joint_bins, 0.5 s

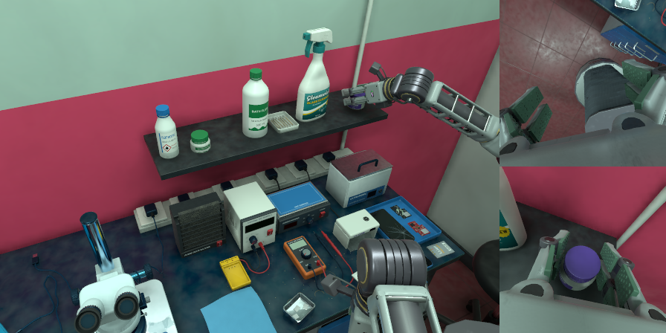R joints 85 89 -55 104 -130 81 -132, 569 -669 332, 66 -56 -51, -65 -76 0, 52. L joints 121 39 -91 109 -61 99 -108, 446 84 233, 0 0 -100, 0 -100 0, 112. Torso joints 125. Camera 520 442 882, 27 -74 -62, -94 -34 1

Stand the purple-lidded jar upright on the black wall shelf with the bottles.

128 127 128 128 128 129 128 83 128 128 128 128 128 128 128 255 128
